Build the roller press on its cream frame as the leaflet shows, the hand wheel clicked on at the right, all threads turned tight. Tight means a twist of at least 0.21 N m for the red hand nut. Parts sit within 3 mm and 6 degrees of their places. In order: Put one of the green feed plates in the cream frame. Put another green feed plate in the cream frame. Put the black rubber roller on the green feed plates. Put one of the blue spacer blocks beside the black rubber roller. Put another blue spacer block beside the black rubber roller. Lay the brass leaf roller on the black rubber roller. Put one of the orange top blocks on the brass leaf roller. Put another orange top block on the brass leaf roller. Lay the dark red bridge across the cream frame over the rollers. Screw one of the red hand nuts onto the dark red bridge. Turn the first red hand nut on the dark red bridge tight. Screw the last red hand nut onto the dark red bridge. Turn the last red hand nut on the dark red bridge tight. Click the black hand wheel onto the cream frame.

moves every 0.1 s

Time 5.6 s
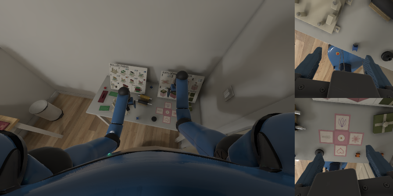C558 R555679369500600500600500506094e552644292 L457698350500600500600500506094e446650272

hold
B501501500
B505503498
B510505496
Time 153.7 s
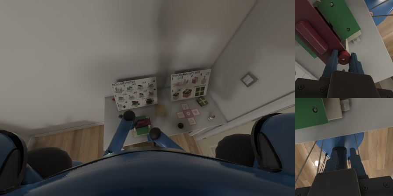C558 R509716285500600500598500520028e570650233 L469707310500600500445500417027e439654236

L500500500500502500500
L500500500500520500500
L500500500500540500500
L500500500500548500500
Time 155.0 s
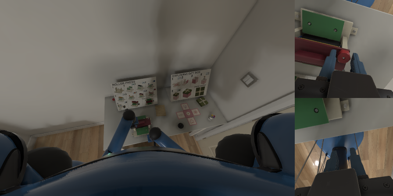C558 R509713285500600500598500520028e570650233 L468705311500600500404500473037e440654236

R499468500502500502500 L490479510501484500500
R499457500502500503500 L483483517501471500500
R499453500502500503500 L477484524502460500500
R500455501502500502500 L472485529502453500500
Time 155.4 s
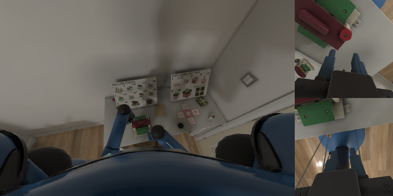C558 R509694285495600504598504520028e571650232 L460697319500600503428502430037e442654241

R500465501502500502500 L470485531502450499500
R499478501 L470485531502450498500
R500490500 L471485531502450498500
L471485530502450498500
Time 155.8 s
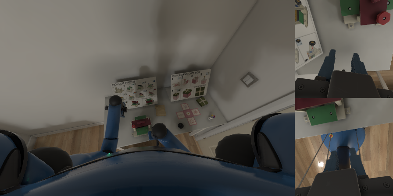C558 R509686285494600505598505520028e571650232 L447691333500600506498506400037e443654251

L470485530502450498500
R500500500 L471485530503451498500
L474486528503455498500
L477488524502461497500
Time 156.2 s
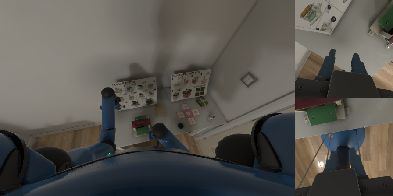C558 R509686285494600505598505520028e571650232 L435685346499600509564507424037e441652264

L482491518502471498500
L489494511501481499500
L495497505500490499500
hold
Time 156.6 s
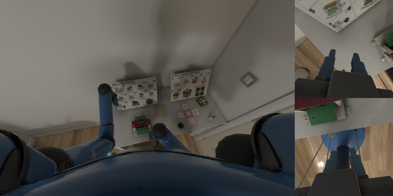C558 R509686285494600505598505520028e571650232 L430682350499600509581506442037e440650270

hold
hold
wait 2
R500503500e501503500 L500503500e500504499
R500509500e501509500 L500508500e500510499
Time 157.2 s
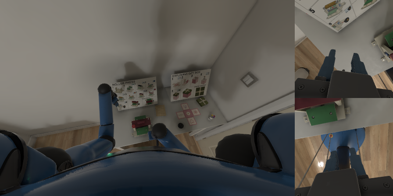C558 R509686285494600505598505520028e571650232 L430683350499600510581506442037e440650270

R500515499e500516500 L500515500e500516499
R500520500e501519500 L500520500e500520499
R500525500e501520499 L500525500e500521498
R500524500e501520499 L500524500e500521498
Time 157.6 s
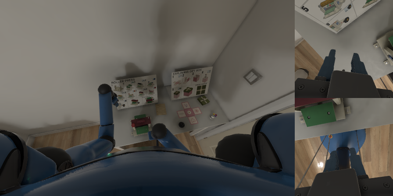C558 R509688285494600505598505520028e571650232 L430684350499600509581506442037e440650269

R500520500e501520500 L500521500e500521499
R500519500e500520500 L500519500e500520499
R500520500e500520500 L500519500e500520499
R500520500e501520500 L500520500e500520499
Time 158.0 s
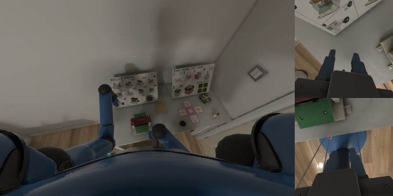C558 R509688285494600505598505520028e571650232 L430684350499600510581506442037e440650269

R500520500e501520500 L500520500e500520499
R500519500e501520500 L500519500e500520499
R500518499e500520500 L500519500e500520499
R500519499e500520500 L500519500e500520499
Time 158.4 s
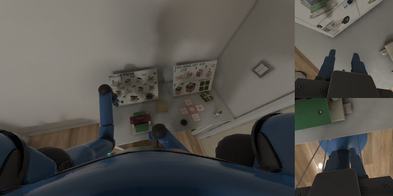C558 R509688285494600505598505520028e571650232 L430684350499600510581506442037e440650269

R500519500e500520500 L500518500e500520499
R500519500e500520500 L500519500e500520499
R500518500e500520500 L500518500e500520499
R500515500e499520501 L500515499e500520500
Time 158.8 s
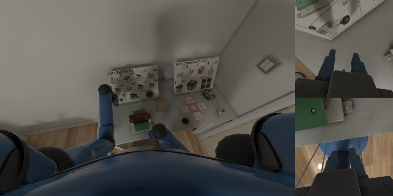C558 R509688285494600505598505520028e571650232 L430684350499600510581506442037e440650269

R500508500e499515501 L500508500e500514501
hold
hold
hold
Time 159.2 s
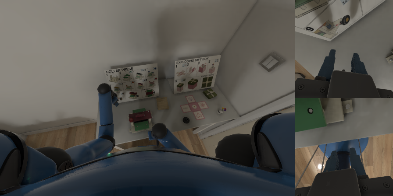C558 R509686285494600505598505520028e571650232 L430682350499600510581506442037e439650270

hold
R500501500
L498501499500500500505
L491502496501500499500
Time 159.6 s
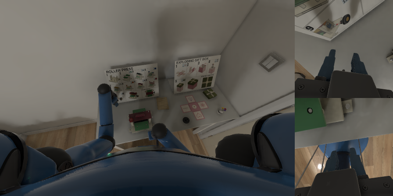C558 R509686285494600505598505520028e571650232 L430683350499600510581506442037e439650270

L482504494501500497500
L471506496501500496500
L465507503501500495500
L466505516501500496500
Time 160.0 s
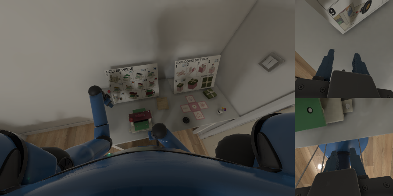C558 R509686285494600505598505520028e571650233 L417685350506599511582502442042e436650269

L471504530501500497500
L479502544
L485500552
L489499554
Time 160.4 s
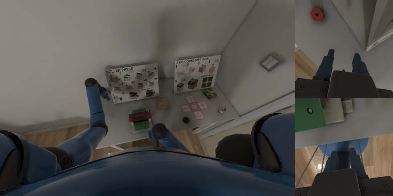C558 R509686285494600505598505520028e571650232 L408686370508599511581500442042e428643286

L490499553
L491499547
L493498538
L496498527
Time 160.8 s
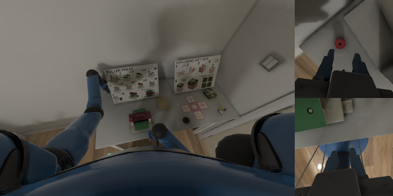C558 R509686285494600505598505520028e571650232 L404686389508599511581500442042e423628304

L498499516
L499500507
hold
L500499500
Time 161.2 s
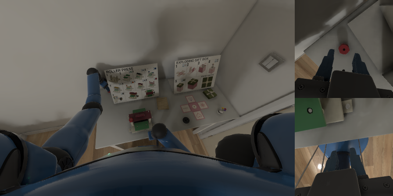C558 R509686285494600505598505520028e571650232 L404686392508599512581500442042e422624309

hold
L500503500
L501510501
L502516502
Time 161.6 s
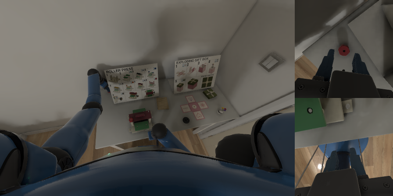C558 R509686285494600505598505520028e571650232 L404689392508599512581500442042e422624309

L502518502499500500500
L501516501
L501514501
L501511501
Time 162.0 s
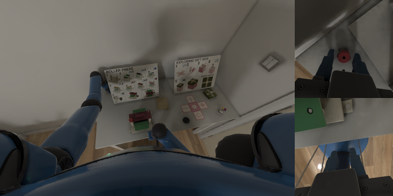C558 R509686285494600505598505520028e571650232 L404696393508599511582500442042e422621311

L501506501
hold
L500499500
L500499500500500500460
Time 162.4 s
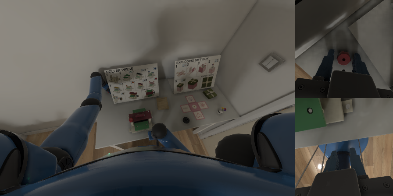C558 R509686285494600505598505520028e571650232 L405697393508599511581500442042e422620312

L500500500500500500460
L500500500500500500460
L500499500500500500466
hold
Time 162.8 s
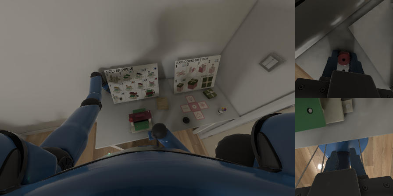C558 R509686285494600505598505520028e571650232 L405697393508599511582500442027e422619312

hold
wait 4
R499494501502500502500 L499492498
R499489501503500504500 L499482496
R500492500502500503500 L500474489
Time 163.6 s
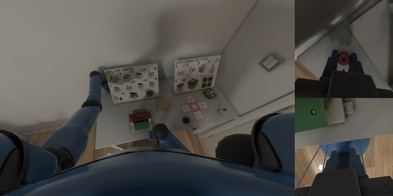C558 R508684285491599508598507520028e572650231 L404693392508599511581500442027e423622310

R500497500501500501500 L501469479
L504475465
L507485454
L510494447
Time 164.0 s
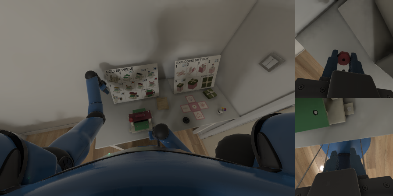C558 R508683286490599509598508520028e572650231 L406682378507599512582501442027e426636296

L512499444
L514501444
L517501447
L525502457
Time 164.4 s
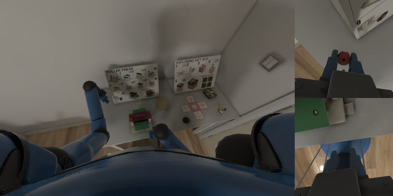C558 R508683286490599509598508520028e572650231 L412682354508599512582501442027e432648275

L535502469
L545502487
L552503501
L550503509
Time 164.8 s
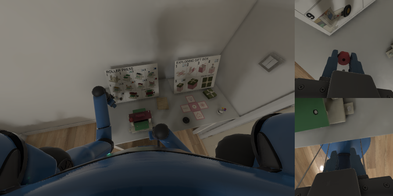C558 R508683286490599509598508520028e572650231 L431683347507599511582501442027e439651266

L543502511
L531501509
L520501506
L510500503
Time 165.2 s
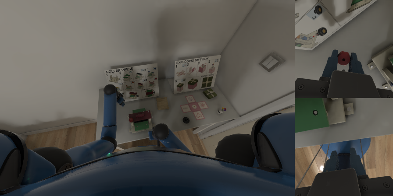C558 R508683286490599509598508520028e572650231 L445683350508599511582500442027e442651268

hold
hold
hold
R500498500 L500498500
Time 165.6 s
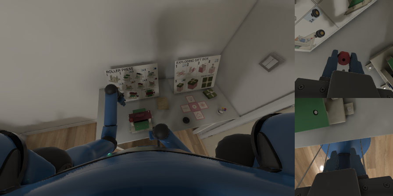C558 R508683286490599509598508520028e572650231 L446683351508599511582500442027e442651269

R500494500e501494500 L500494500e500495500
R500488500e501487499 L500488500e500488499
R500482499e501481499 L500482500e500482499
R500477499e500480500 L500477500e500479500
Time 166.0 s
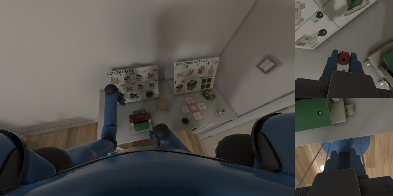C558 R508683286490599509598508520028e572651231 L446683351508599511582500442027e442652269

R500474500e499480501 L500474500e500479501
R500475500e499480501 L500475500e500480501
R500478500e500480500 L500478500e500480500
R500480500e500480500 L500480500e500480499
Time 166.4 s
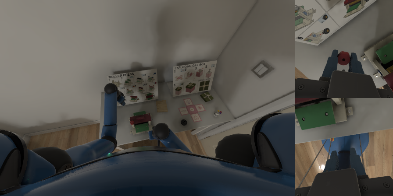C558 R508681286490599509598508520028e571651232 L446681351508599511582500442027e442652269

R500480500e500480500 L500480500e500480499
R500480500e500480500 L500480500e500480499
R500480500e501479499 L500480500e500480499
R500481500e501479499 L500481500e500480499
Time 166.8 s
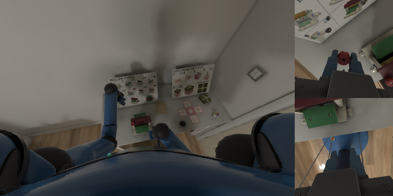C558 R508681286490599509598508520028e571651232 L446682351508599511582500442027e442652269

R500481500e501479499 L500480500e500480499
R500479500e501479500 L500479500e500480499
R500479500e500479500 L500479500e500480499
R500480500e501479499 L500480500e500480499
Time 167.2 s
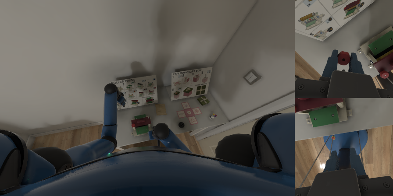C558 R508681286490599509598508520028e571651232 L446682351508599511582500442027e442652269

R500484500e502479498 L500484499e500480497
R500491500e502484498 L500491499e500486497
hold
hold
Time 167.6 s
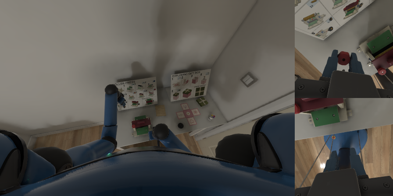C558 R508684286490599509598508520028e572649231 L446684351508599511581500442027e442651269

hold
R500498500
hold
R502500501500501500510 L501499499500498500500
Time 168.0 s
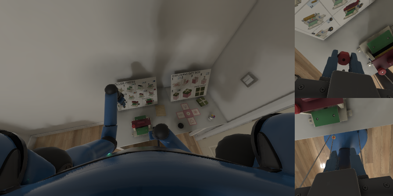C558 R508683286490599509598508520028e572650231 L446683351508599511582500442027e442651268

R509504504500504500500 L505501497499491500500
R518510508499508500500 L512503494498481499500
R529516514498512500500 L520506490496470499500
R539521518497516500500 L525508487495460499500
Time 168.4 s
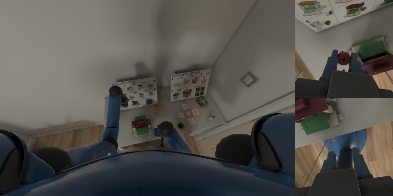C558 R518689291491599507599509506038e571648225 L452686347505599509597497475027e444651267

R544523521497519499500 L528510485495455499500
R546525522497520499500 L529510485495452499500
R547525523497521498500 L529510484495450499500
R547525523498521498500 L529510484496450500500
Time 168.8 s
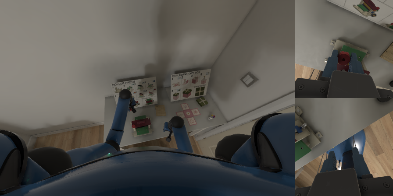C558 R539700300494600504596507474038e557648219 L465690341501600504588498547027e447652264

R547526524498520498500 L530510485497451501500
R547526523498520498500 L530510485497451502500
R548525524498521498500 L530510485497450502500
R548525524498520497500 L530509485498450503500
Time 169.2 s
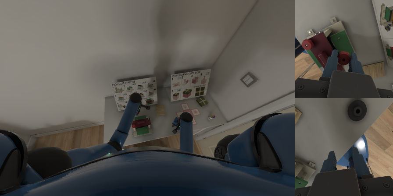C558 R559711311496600502584504446038e547652229 L478695334496600498532503595027e450652262

R544523522498519497500 L530510485499451504500
R540520519498517497500 L530510485500451504500
R531516516499513498500 L528509485501453505500
R521511511500509498500 L526508486501456505500
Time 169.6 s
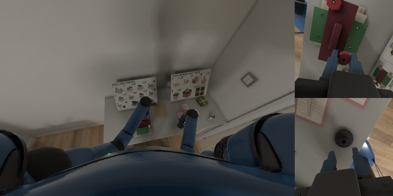C558 R575720318499600500569501428038e547654242 L491699327491599494460502592027e454651263

R512505506500505498500 L520506489501465504500
R504501502500502499500 L513504492500477503500
L507502496500488501500
L502500499500495500500
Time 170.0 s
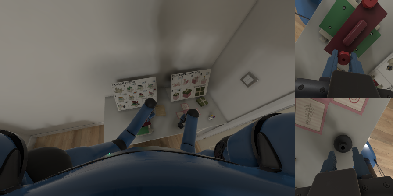C558 R577721319500600500567500426038e548654245 L496701324490599491434500576027e457651264

R500499500
hold
hold
R500500500 L502500501
L503501502
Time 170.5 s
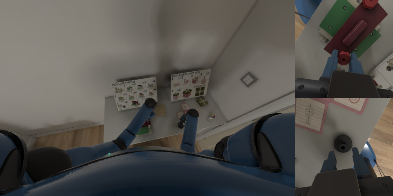C558 R577721319500600500567500426038e548654245 L497701324490599491434500575027e457651264

L504501503
L504501503
L503501503
L503501503
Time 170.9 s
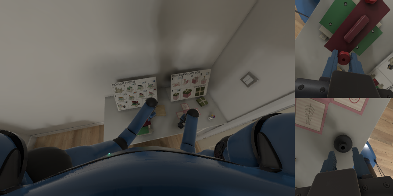C558 R577721319500600500567500426038e548654245 L498702326490599491434500575027e458650266

L503501502
L503502501
L502503501
L501504501
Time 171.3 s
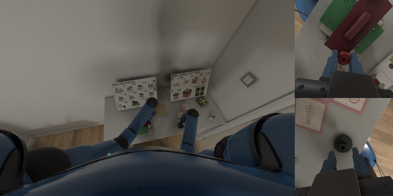C558 R577721319500600500567500426038e548654245 L499703327490599491434500575027e459650267

L500505500
L500505500
L500505499
L500505500
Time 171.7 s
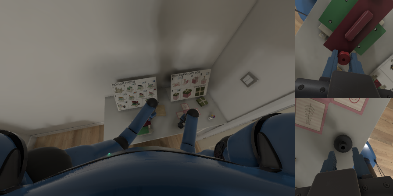C558 R577721319500600500567500426038e548654245 L500705327490599491434500575027e459650267

L500505500
L500505500
hold
L500500500
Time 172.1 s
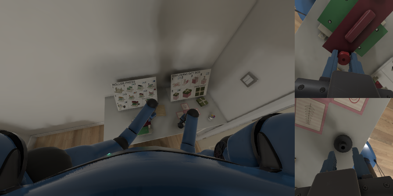C558 R577721319500600500567500426038e548654245 L500707327490599491434500575027e459650267

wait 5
L500500500500500500513
hold
hold
hold
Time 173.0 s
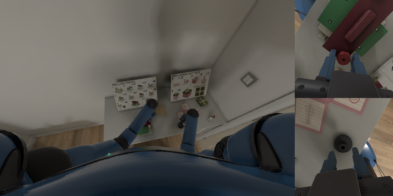C558 R577721319500600500567500426038e548654245 L499707327490599491434500575040e459650267

hold
hold
hold
L500499500502500498500
L500499500505499495500
